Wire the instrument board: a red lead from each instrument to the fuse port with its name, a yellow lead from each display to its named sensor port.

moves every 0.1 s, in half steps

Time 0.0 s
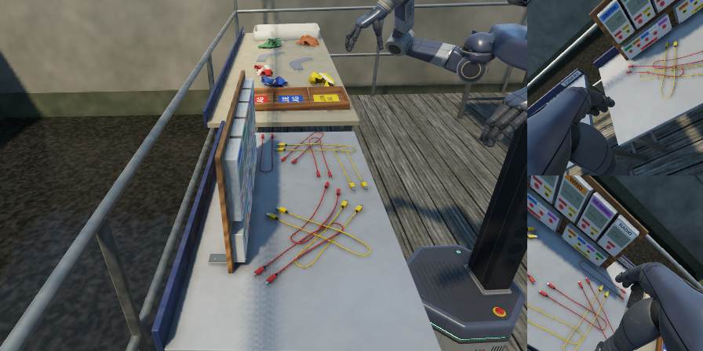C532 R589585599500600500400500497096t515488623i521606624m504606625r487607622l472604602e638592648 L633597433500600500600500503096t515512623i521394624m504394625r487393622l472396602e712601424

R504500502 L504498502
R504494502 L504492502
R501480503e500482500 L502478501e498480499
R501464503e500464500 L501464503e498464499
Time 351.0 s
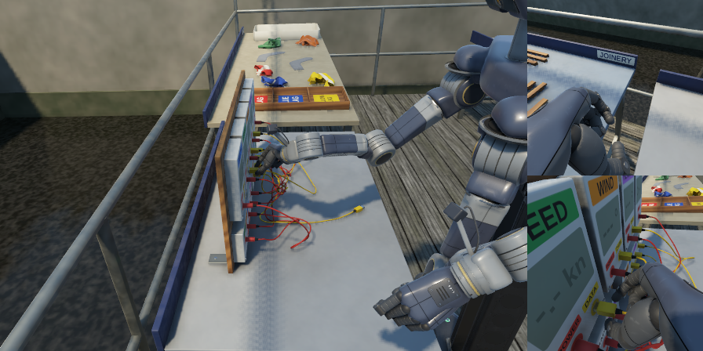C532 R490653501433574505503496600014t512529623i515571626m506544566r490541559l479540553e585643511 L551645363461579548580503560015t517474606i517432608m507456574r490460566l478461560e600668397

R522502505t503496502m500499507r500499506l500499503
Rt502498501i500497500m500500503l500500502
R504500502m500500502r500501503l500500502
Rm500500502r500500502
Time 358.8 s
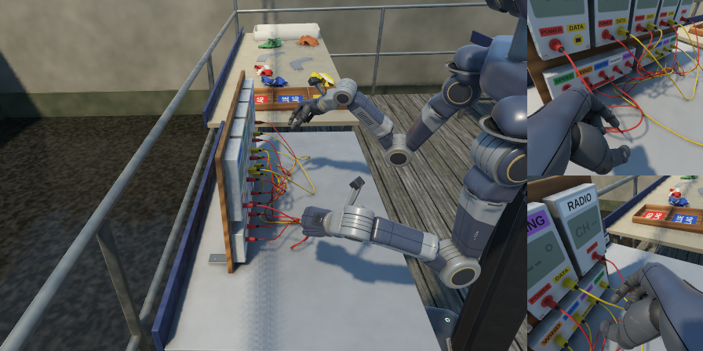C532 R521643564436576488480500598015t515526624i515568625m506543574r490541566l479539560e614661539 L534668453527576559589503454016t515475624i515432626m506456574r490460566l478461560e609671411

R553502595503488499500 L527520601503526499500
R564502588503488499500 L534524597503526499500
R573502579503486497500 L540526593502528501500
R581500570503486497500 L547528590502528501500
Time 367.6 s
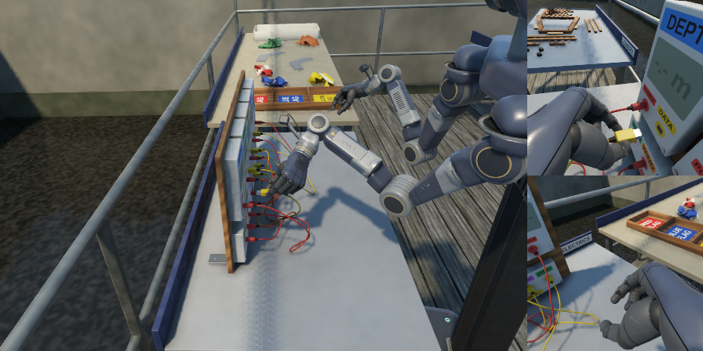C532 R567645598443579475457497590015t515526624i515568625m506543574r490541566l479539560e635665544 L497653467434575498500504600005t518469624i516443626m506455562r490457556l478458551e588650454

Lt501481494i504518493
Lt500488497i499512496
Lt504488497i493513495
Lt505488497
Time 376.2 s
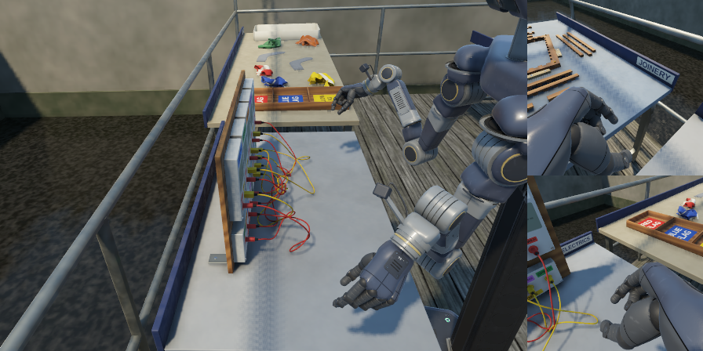C532 R567644597443579475457497590015t515526624i515568625m506543574r490541566l479539560e635665544 L532645369443579522540504591026t515481624i515425626m507456574r490460566l478461560e600669417

done
